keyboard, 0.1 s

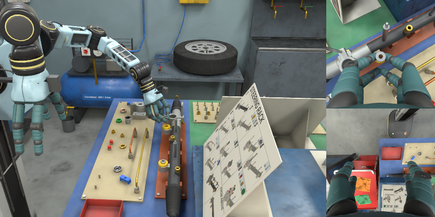R -252 346 548, 0 100 0, 6 0 100, 112, tips 19 -66 131, 19 66 131, -19 66 131, -19 -66 131. L -3 658 1128, 41 86 -28, -55 -1 -84, 7, tips 18 11 131, 19 -12 130, -19 -7 128, -19 6 128. Base. Camera 757, 0 47 88, 100 0 0

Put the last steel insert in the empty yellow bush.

L> f2 x7
